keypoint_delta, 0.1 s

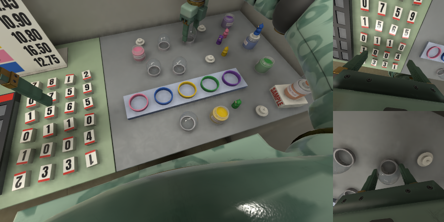R 103 361 527, 0 100 -1, 67 1 74, 58. L -315 230 108, 0 100 1, 96 0 29, 110. Base. Camera 1192, 0 92 40, 100 0 0

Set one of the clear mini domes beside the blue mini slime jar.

R501494500508501508494500493 L500500500 B500500500
